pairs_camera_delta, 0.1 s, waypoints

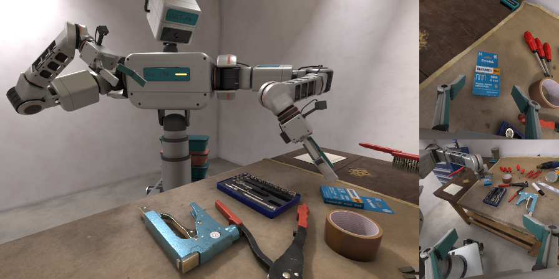R -260 -187 711, 77 64 -7, -26 22 -94, 144. L 337 88 596, 55 83 -13, -43 14 -89, 109. Camera 306, 0 -97 -24

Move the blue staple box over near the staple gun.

R: position x=+0 y=+0 z=+0 rotation rx=+0.0 ry=-0.1 rz=-0.1 grip=+1 | L: position x=+3 y=+0 z=-2 rotation rx=+1.8 ry=-4.9 rz=-7.1
